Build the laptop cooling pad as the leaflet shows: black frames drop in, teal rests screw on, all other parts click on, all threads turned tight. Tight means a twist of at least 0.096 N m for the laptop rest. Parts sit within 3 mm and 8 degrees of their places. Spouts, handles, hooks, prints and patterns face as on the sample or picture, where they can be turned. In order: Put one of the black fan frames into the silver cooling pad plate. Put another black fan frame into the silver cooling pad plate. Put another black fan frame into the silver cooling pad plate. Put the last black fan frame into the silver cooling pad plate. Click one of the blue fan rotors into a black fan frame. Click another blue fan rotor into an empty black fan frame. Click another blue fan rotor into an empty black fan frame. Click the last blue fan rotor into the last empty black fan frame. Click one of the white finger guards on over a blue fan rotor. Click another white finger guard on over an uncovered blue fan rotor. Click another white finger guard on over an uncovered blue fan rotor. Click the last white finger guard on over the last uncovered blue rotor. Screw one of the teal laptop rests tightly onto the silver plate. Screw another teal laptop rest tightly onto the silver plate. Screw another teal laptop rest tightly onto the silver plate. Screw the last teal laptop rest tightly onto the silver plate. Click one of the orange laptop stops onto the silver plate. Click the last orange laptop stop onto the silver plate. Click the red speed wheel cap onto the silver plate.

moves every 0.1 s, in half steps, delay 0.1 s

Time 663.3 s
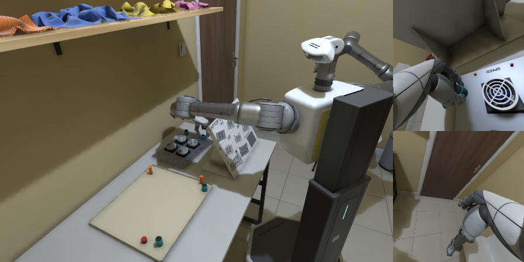C529 R697614623500600500455500589104t509490633i525612635m507613635r489613631e762614551 L502695579501600501406500533019t516468634i526433635m506432635r489456566e485615512

L502498498498604502500t501484495r500499497
L502498498498604502500t501483495r500499497
L502498498498606502500t501483495e546466552
L502498498500606502500t501483495r500499498
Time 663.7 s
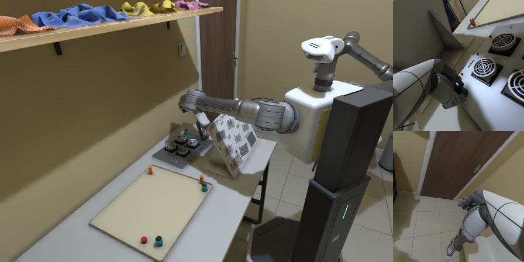C529 R697614623500600500455500589104t509490633i525612635m507613635r489613631e762614551 L502695579501600501457500590019t516468634i526433635m506433635r489455562e495612527

L502498498500604502500t501484495r500499499
L502498498500604502500t500484495
L502498496498606502500t500484495
L502498496498602500500t500484496
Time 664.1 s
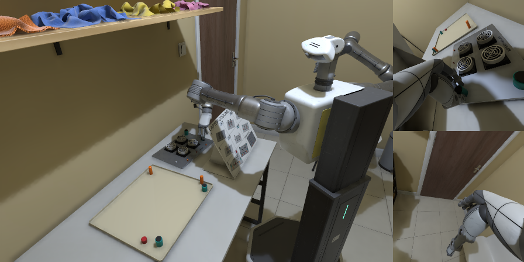C529 R697615623500600500455500589104t509490633i525612635m507613635r489613631e762614551 L502695579500600501534499594019t516468634i526433635m506433635r489454560e500602532

L500498496500586500500t500484496
L500498496500568500500t500484496
L502498496500540500500t500484495
Lt500484495
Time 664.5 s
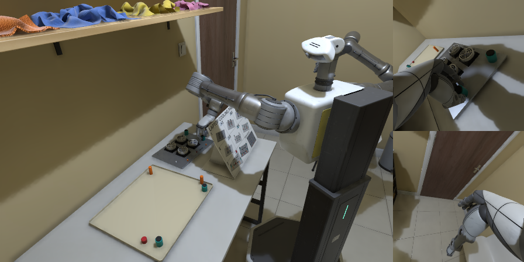C529 R697614623500600500455500589104t509490633i525612635m507613635r489613631e762614551 L503695579500600500584500555019t516468634i526433635m506432635r489454560e499594530

L500498496t500484495
Lt500484495
Lt500488497i499506498m500506498
Lt500496499i500502499m500502499
Lt500501500i500499500m500499500
hold
L500498496500494500500i500499500m500499500
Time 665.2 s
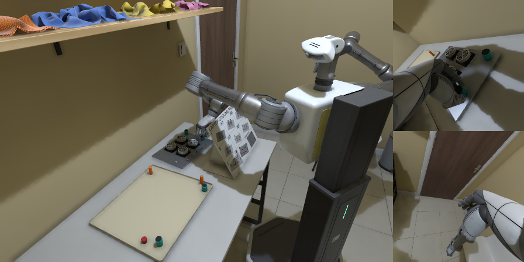C529 R697614623500600500455500589104t509490633i525612635m507613635r489613631e762614551 L503695579500600500587500550021t515469634i526432635m506431635r489454560e499593530

L500498496500468500500t500501500i500499500m500499500
L500500498500440500500t500502500i500497500m500497500
L498500498500416500500t499505500i499494500m500495500r500501503
L498500498502400500500t499504500i499495500r500502506
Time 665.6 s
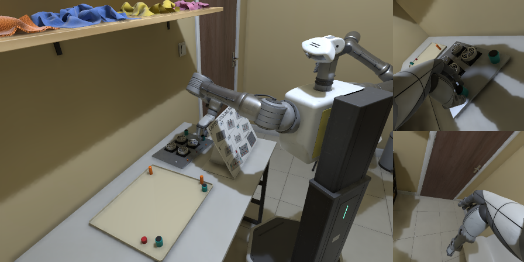C529 R697614623500600500455500589104t509490633i525612635m507613635r489613631e762614551 L503695579500600500573500569024t515470634i526430635m506430635r489454560e499596531

L498500496502394500500t500502500r500503507
L500500496500394500500m501499500r500502507
L500500496500396500500r500501505
L498500498502396500500e480540478
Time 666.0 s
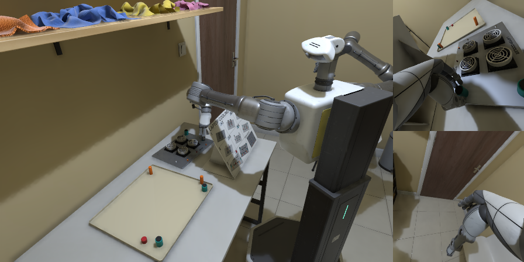C529 R697614623500600500455500589104t509490633i525612635m507613635r489613631e762614551 L503695579500600500503500600032t515474634i525425635m506426635r489457568e499607531

L498500498502394498500
L498498496502394498500r500500501
L498498496502394500500
L498500496502394500500e448502428
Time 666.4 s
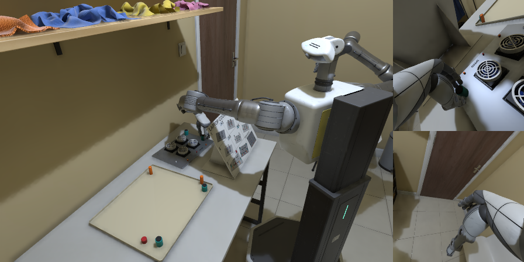C529 R697614623500600500455500589104t509490633i525612635m507613635r489613631e762614551 L503695579500600499430500572032t515474634i525425635m507425635r489457571e492614523

L498500496502394498500
L500498496502398498500
L500498496502412498500
L500498496504432500500
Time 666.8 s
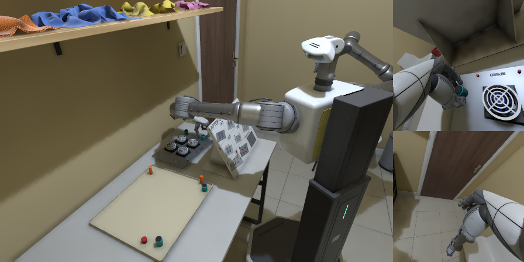C529 R697614623500600500455500589104t509490633i525612635m507613635r489613631e762614551 L503695579500600499400500501032t515474634i525425635m507425635r489457571e481614506

L500498498504462500500
hold
L500498498502498500500
hold
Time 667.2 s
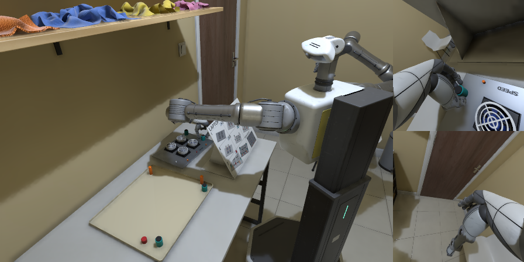C529 R697614623500600500455500589104t509490633i525612635m507613635r489613631e762614551 L503695579500600499405500469032t515474634i525425635m507425635r489457571e477612497

hold
Lt500498500i500501500m500501500
Lt501495500i500505500m500505500
Li500508500
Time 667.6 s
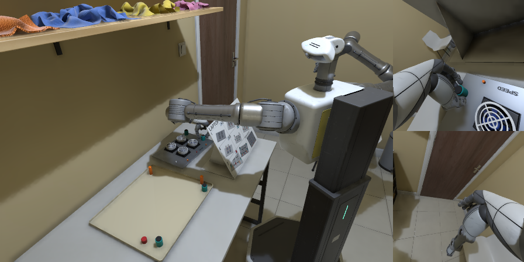C529 R697614623500600500455500589104t509490633i525612635m507613635r489613631e762614551 L502695579500600500405500468032t515473634i525425635m507426635r489457571e477612496

Lt501496500i500504500m500505500
Lt501496500i500505500m500505500
Lt500496499i500501499m500501499
L500500498500508500500t501488497i499505499m499504498r500499497
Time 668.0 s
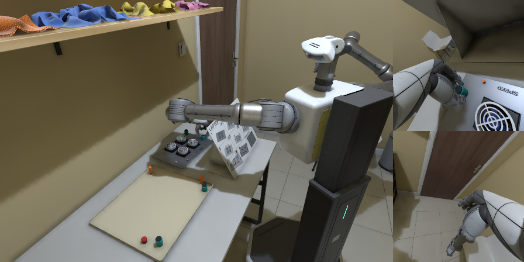C529 R697614623500600500455500589104t509490633i525612635m507613635r489613631e762614551 L502695579500600500405500468022t515469634i526431636m507431636r489457571e477612496

L500500498500518500500t502481494i499508497m499508496r500500497
L502498498500542500500t502480493i499509497r500500497
L502498498500566500500t502480494i499511497m500510497r500500497
L502498498500588500500t501480494r500500497
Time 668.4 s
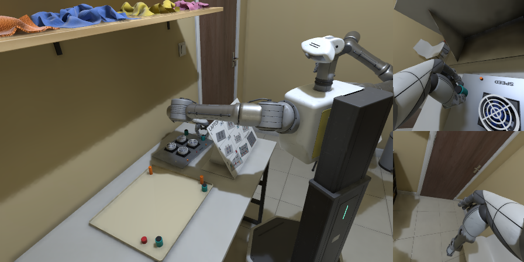C529 R697614623500600500455500589104t509490633i525612635m507613635r489613631e762614551 L502695579500600500400500491019t516467634i526432635m506432635r489457568e478613500

L502498498500602500500t501481494r500500497
L502498498500608502500t501480493r500499497
L502498498498610502500t501480493r500499497
L502500498498610502500t501480493i498509497r500499497
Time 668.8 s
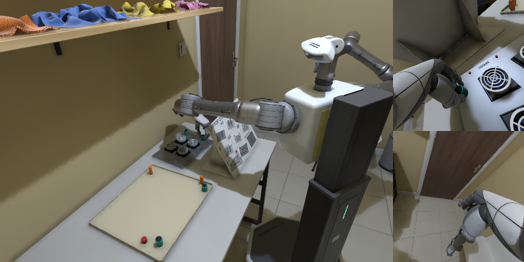C529 R697614623500600500455500589104t509490633i525612635m507613635r489613631e762614551 L502695579501600501422500562019t516468634i526433635m507432635r489456564e488615517

L502498498498610502500t501479493r500499497
L502498496500610502500t501480493e538466548
L502498496500608502500t501480493r500499498
L500498496500610502500t501480494r500499499
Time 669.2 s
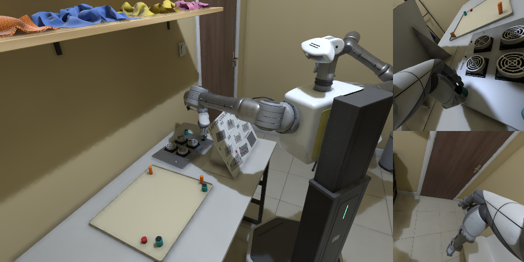C529 R697615623500600500455500589104t509490633i525612635m507613635r489613631e762614551 L502695579500600501492499600019t516468634i525433635m507433635r489455561e497610529

L500498496498610502500t501479494
L500498496498610502500t501480494m500508497r500499500e508446504
L500498496500604500500t501480494i499510497m500507497
L496498498500578500500t501480493i499512496m501505497
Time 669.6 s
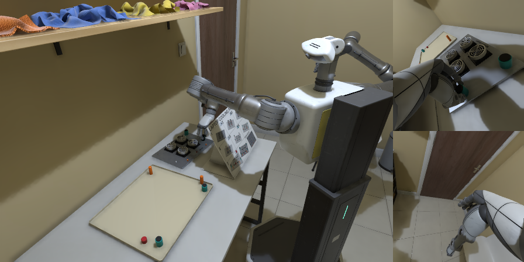C529 R697614623500600500455500589104t509490633i525612635m507613635r489613631e762614551 L503695579500600500567500574017t516467634i525431635m506435634r489453560e500599531

L494498502500548500500t500481494i499514496
L494498502502524500500t501480493i498516495m500502499
Lt500480494
L496498502t500480493m500501500
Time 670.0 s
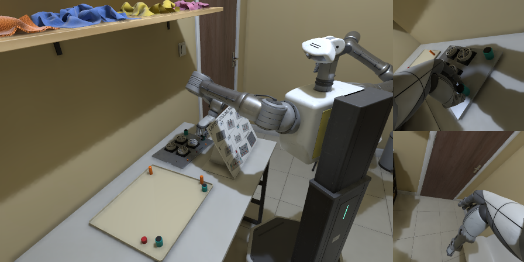C529 R697614623500600500455500589104t509490633i525612635m507613635r489613631e762614551 L503695578500600500587500550016t516466634i525430636m506438633r489453560e499593530

Lt500480493
Lt500485496i499512497
Lt500495499i500504499
L496498502500500500500t500501500i500499500m500499500
hold
Li500499500m500499500
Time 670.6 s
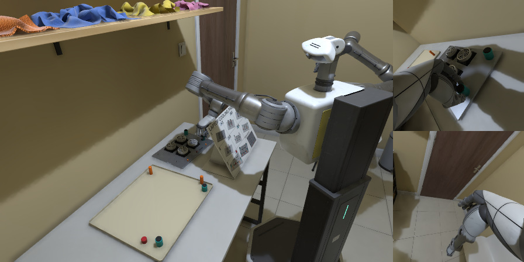C529 R697614623500600500455500589104t509490633i525612635m507613635r489613631e762614551 L503695579500600499587500550018t516468634i525429636m506438633r489453560e499593530

Lt500500499i500499500m500498500
L498496500t500502500i500497500m500496500
L498482500t499506500i500494500m500489501r500501503
L498466498502498500500t499508500m500486501r500503506
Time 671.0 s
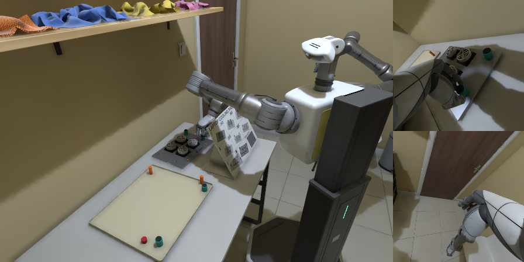C529 R697614623500600500455500589104t509490633i525612635m507613635r489613631e762614551 L503695579500600499587500550023t515470634i525427636m506434633r489453560e499593530

L488456482502496500500t499505500i500498499m501490501r500503507
L474454460500494500500m501496501r500502507
L456462436500486500500r500501505
L444476420500478500500t500499500
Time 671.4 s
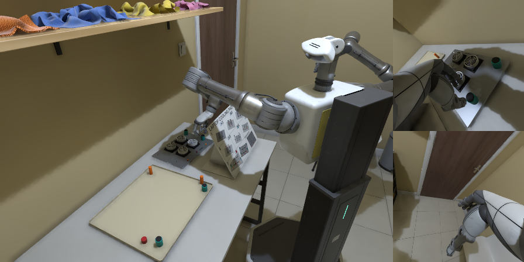C529 R697614623500600500455500589104t509490633i525612635m507613635r489613631e762614551 L499685574500600500585500553037t514476634i525424635m507423635r489457569e495587525

L440486412500472500500r500500502
L442490408498468500500e462486434
L444494406498466500500
L448496408500466500500
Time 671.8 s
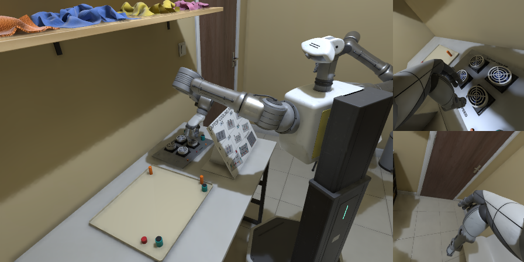C529 R697614623500600500455500589104t509490633i525612635m507613635r489613631e762614551 L486683555500600500571500570036t514475634i525424635m507423635r489457571e486582509

L450498406500464500500
L452498406498464498500
L454500404498464498500
L456500402498464500500
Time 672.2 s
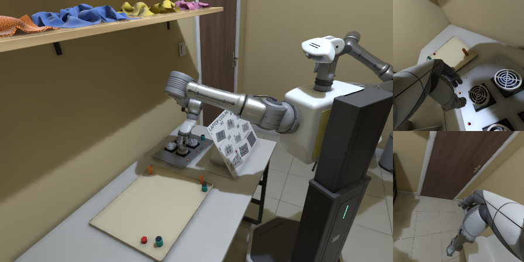C529 R697614623500600500455500589104t509490633i525612635m507613635r489613631e762614551 L475682534500600500550500587036t514475634i525424635m507423635r489457571e478581492

L458500400500466500500
L460500400500468500500e490492422
L464500400498472500500e494492424
L468498400498476500500
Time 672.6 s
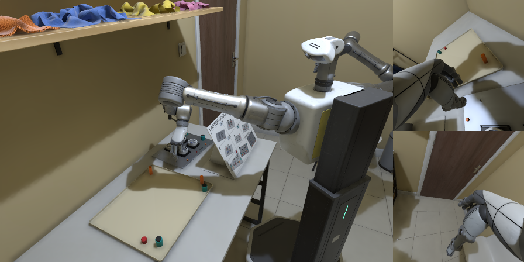C529 R697614623500600500455500589104t509490633i525612635m507613635r489613631e762614551 L466683513500600501526499596036t514475634i525424635m507423635r489457571e474581473

L470498396500486500500
L472500394e504506402
L474498394e510508404
L476498396
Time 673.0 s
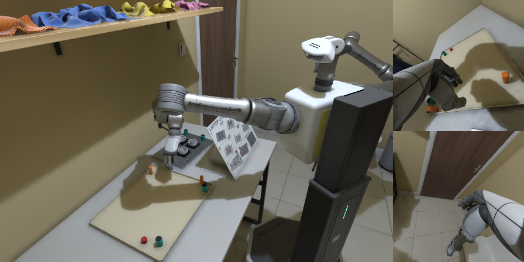C529 R697614623500600500455500589104t509490633i525612635m507613635r489613631e762614551 L459683490500600501518499598036t514475634i525424635m507423635r489457571e474581452

L480498396
L484498394
L488500394
L490500394
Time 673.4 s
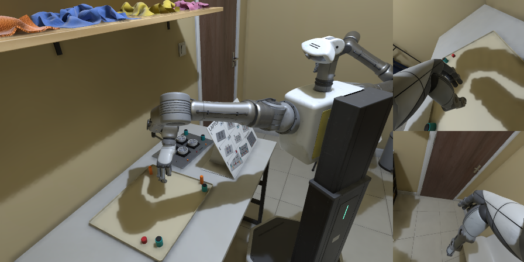C529 R697614623500600500455500589104t509490633i525612635m507613635r489613631e762614551 L455682467500600501518499598036t514475634i525424635m507423635r489457571e479581431

L492498394
L494498392
L498498392e550500426
L500498394e554504428
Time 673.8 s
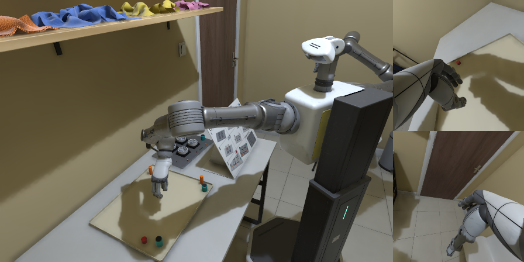C529 R697614623500600500455500589104t509490633i525612635m507613635r489613631e762614551 L453682444500600501518499598036t514475634i525424635m507423635r489457571e489581412

L502500394e556504432
L504502392e558500438
L508504394e554488452
L510506394e544470472
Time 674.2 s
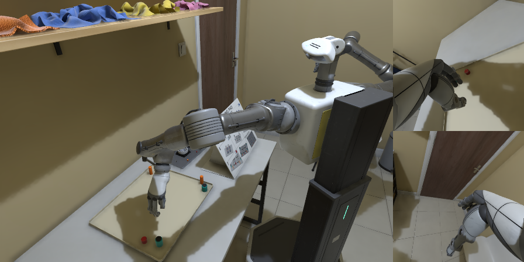C529 R697614623500600500455500589104t509490633i525612635m507613635r489613631e762614551 L453683420500600501518499598036t514475634i525424635m507423635r489457571e502581396

L510508406e528460492
L510512420e514464504
L508516440e506480504
L506518458e496486510
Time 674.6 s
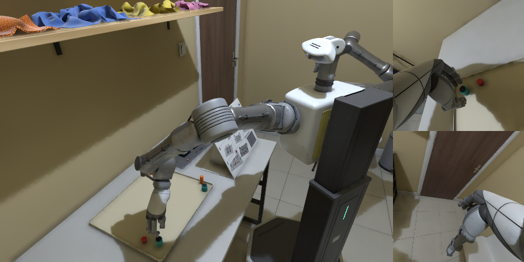C529 R697614623500600500455500589104t509490633i525612635m507613635r489613631e762614551 L455686401500600500518500598036t514475634i525424635m507423635r489457571e509574393

L504516476e488492514
L502514490e486498514
L502510496
L502506498
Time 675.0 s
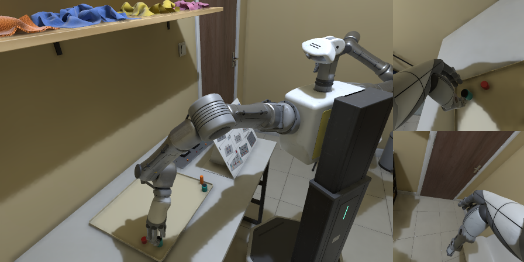C529 R697614623500600500455500589104t509490633i525612635m507613635r489613631e762614551 L456689397500600500518500598036t514475634i525424635m507423635r489457571e507572395

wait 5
L502500500
hold
hold
L502498500
hold
L502500498e508510496
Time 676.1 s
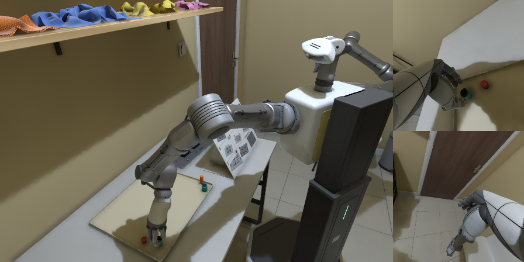C529 R697614623500600500455500589104t509490633i525612635m507613635r489613631e762614551 L456690397500600500518500598036t514475634i525424635m507423635r489457571e506572396

L500510498e500514500
L498520498e488514508
L498524500e480512512
L500524498
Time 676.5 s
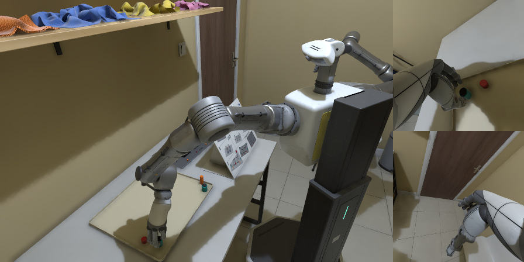C529 R697614623500600500455500589104t509490633i525612635m507613635r489613631e762614552 L456692397500600500518500598036t514475634i525424635m507423635r489457571e506574396

L500516498
L500510500
L502504500
L502502498
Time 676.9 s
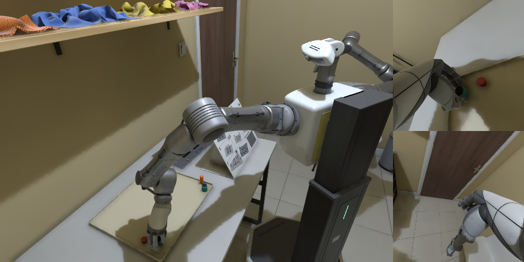C529 R697614623500600500455500589104t509490633i525612635m507613635r489613631e762614552 L455696397500600500518500598036t514475634i525424635m507423635r489457571e503576398

hold
hold
hold
L502498500500498500500t500497500i500501500m500503500
Lt501494500i500505500m500507500
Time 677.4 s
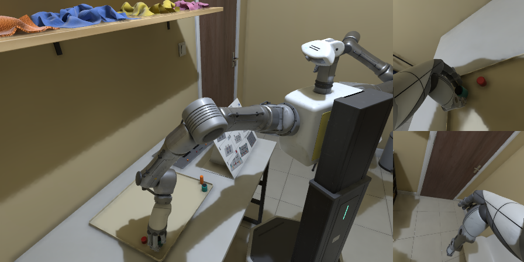C529 R697614623500600500455500589104t509490633i525612635m507613635r489613631e762614552 L455697397500600500518500598036t514475634i525424635m507423635r489457571e502576399

Lt501491500i500508500m500510500
L500500498t501497500i500509500m500505500
Lt500497500i500503500m500505500
Lt500500499i500498501m500501500
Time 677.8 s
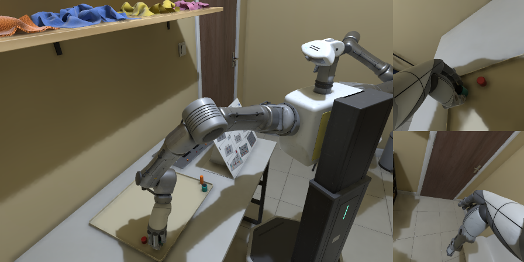C529 R697614623500600500455500589104t509490633i525612635m507613635r489613631e762614552 L455697397500600500517500599022t515469634i525430635m507431636r489457571e502576399

Lt501492498i500500499m500503498r500500499
Lt501486496i499505498m499506497r500500497
Lt501488497i500505498
Lt500492498i500503499m500505498r500500497
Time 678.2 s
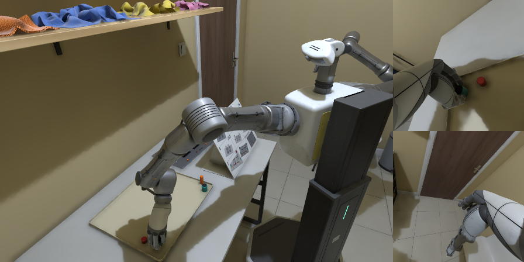C529 R697614623500600500455500589104t509490633i525612635m507613635r489613631e762614552 L455697397500600500517500599021t516468633i525430635m507431635r489457570e502576399

Lt500491498i500504499m500506498r500500497
Lt500491498r500500497
Lt500490498r500499497
Lt500490497r500499497
